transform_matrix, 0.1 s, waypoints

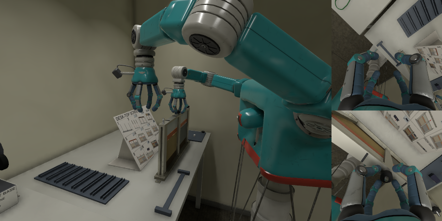R 432 -279 280, 0 0 -100, -25 -97 0, 38, tips 0 -26 123, 26 0 123, 0 26 123, -26 0 123. L 499 152 373, 0 0 -100, 99 -11 0, 50, tips 0 32 123, 32 0 123, 0 -32 123, -32 0 123. Base. Camera 335 708 477, 16 -97 -19, -98 -17 3
right matrix: 0.968 -0.252 0.003 0.432 -0.252 -0.968 -0.002 -0.279 0.004 0.001 -1.000 0.280; gripper: 0.038; thumb: 0.000 -0.026 0.123; index: 0.026 0.000 0.123; middle: 0.000 0.026 0.123; ring: -0.026 0.000 0.123
left matrix: 0.108 0.994 -0.003 0.499 0.994 -0.108 0.000 0.152 0.000 -0.003 -1.000 0.373; gripper: 0.050; thumb: 0.000 0.032 0.123; index: 0.032 0.000 0.123; middle: 0.000 -0.032 0.123; ring: -0.032 0.000 0.123
base: 0.000 0.000 0.000

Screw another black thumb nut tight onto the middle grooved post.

right matrix: 0.927 0.375 0.005 0.432 0.375 -0.927 -0.003 -0.278 0.004 0.005 -1.000 0.279; index: 0.025 0.000 0.123; middle: 0.000 0.025 0.123; ring: -0.025 0.000 0.123
left matrix: 0.110 0.994 -0.004 0.499 0.994 -0.110 0.001 0.151 0.000 -0.004 -1.000 0.372; thumb: 0.000 0.031 0.123
base: -0.001 0.000 0.000
